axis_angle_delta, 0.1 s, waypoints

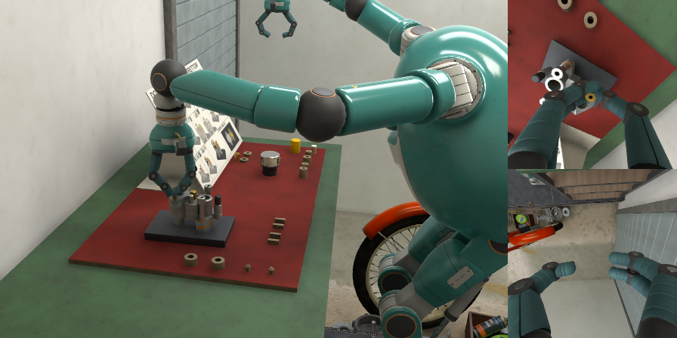R 540 -526 297, 1 0 -100, 100 1 1, 42, tips 0 -30 129, 12 29 130, -12 29 130. L 608 406 129, 0 0 -100, 87 49 0, 0, tips 0 10 145, 12 2 142, -12 -13 146. Base. Camera 262 1387 610, 16 -91 -39, -98 -19 2

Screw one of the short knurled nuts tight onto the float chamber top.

right position: 0.0 0.0 0.0; rotation: 0.66 0.30 -0.69 0.9; gripper: 4.1; thumb: 0.0 0.0 0.0; index: 0.0 0.0 0.0; middle: 0.0 0.0 0.0
left position: -0.1 -0.1 0.1; rotation: 0.00 -0.01 -1.00 13.6; thumb: 0.0 -2.4 -1.4; index: 0.0 0.8 -0.5; middle: 0.0 2.2 -1.0
base: 0.0 -0.1 0.0
